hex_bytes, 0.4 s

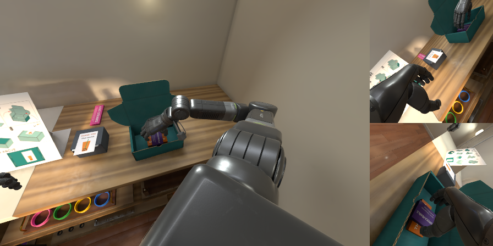R -116 503 373, -9 96 27, -96 0 -29, 71, tips 15 4 125, 21 89 126, 4 90 126, -12 90 122, -27 95 107. L -479 419 83, 2 99 14, -15 14 -98, 52, tips 15 -13 124, 21 -80 126, 4 -80 125, -12 -80 122, -27 -83 109. Base. Head -56 46. Camera 1371, 3 73 68, 100 -4 0

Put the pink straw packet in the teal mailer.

7E75CE5A183F7EE8BA4398008008008008008008008008008008008008017E78117FB802803800800800737800800800800800800800800800800800800800800800800800800800800
